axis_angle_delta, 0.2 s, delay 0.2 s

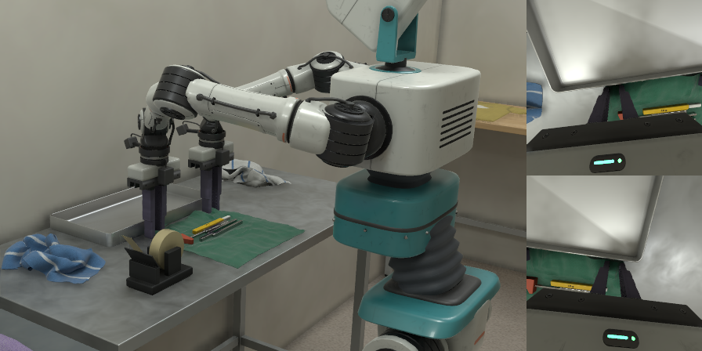R 569 -60 833, 0 0 -100, 1 -100 0, 23. L 568 151 833, 0 0 -100, 1 -100 0, 23. Base. Camera -536 1354 1446, 53 -80 -28, -82 -57 3

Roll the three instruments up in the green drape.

right position: 0.1 0.2 -0.1; rotation: -0.08 0.89 -0.44 0.1; gripper: 1.7
left position: -0.1 -0.3 -0.2; gripper: 1.7
base: 0.0 0.0 0.0
